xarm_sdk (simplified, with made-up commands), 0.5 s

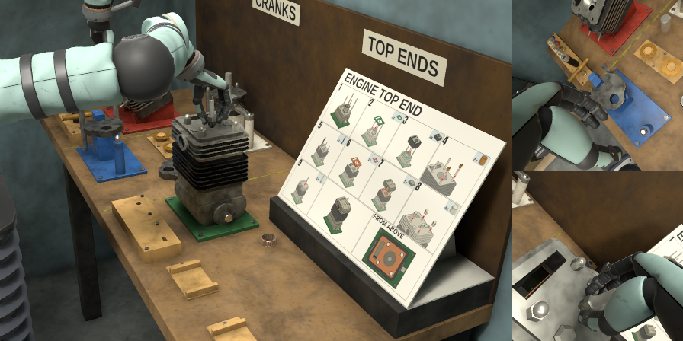R 578 -71 1010, -1 -1 -100, 100 0 -1, 16, tips 12 25 104, 20 54 105, 5 52 105. L 456 230 1047, -1 -42 -91, 0 -91 42, 32, tips 13 -16 105, 20 -61 105, 5 -62 105. Base. Camera 95 -1165 1477, 42 79 -44, 89 -46 2
right.set_servo_cartesian([577.9, -70.9, 1009.7, -179.3, 0.4, 90.2])
right.set_gripper_position(165)
right.move_thumb(11.7, 25.2, 104.1)
right.move_index(19.9, 54.4, 105.0)
right.move_middle(4.6, 52.4, 104.6)
left.set_servo_cartesian([455.5, 229.5, 1046.8, 155.1, 0.5, -0.4])
left.set_gripper_position(343)
left.move_thumb(12.8, -16.4, 104.9)
left.move_index(20.3, -61.2, 105.4)
left.move_middle(5.1, -61.8, 105.3)
base.move(0.0, 0.0, 0.0)

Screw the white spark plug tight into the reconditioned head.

right.set_servo_cartesian([578.7, -70.9, 1010.7, -179.7, -0.2, 154.1])
right.set_gripper_position(201)
right.move_thumb(12.5, 24.0, 104.0)
right.move_index(20.0, 54.6, 105.1)
right.move_middle(5.6, 54.7, 104.6)
left.set_servo_cartesian([455.3, 229.7, 1046.9, 155.1, 0.5, -0.4])
left.move_thumb(12.4, -16.1, 104.9)
left.move_index(20.5, -61.4, 105.8)
left.move_middle(5.0, -62.1, 105.2)
base.move(-0.1, 0.0, 0.0)
